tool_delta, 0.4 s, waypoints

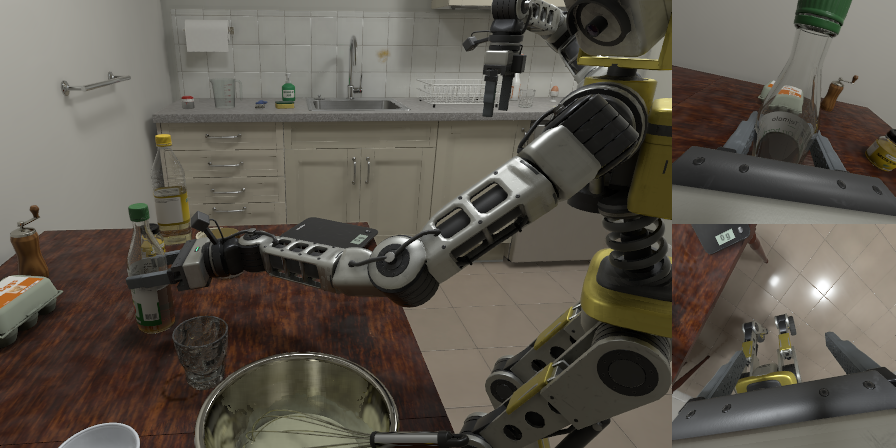R 359 144 1054, 0 100 0, 56 0 83, 110. L -342 390 729, -98 17 -6, -6 0 100, 64. Camera 1261, 0 38 93, 100 -1 0

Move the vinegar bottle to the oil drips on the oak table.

R500500500 L512500498500500500490
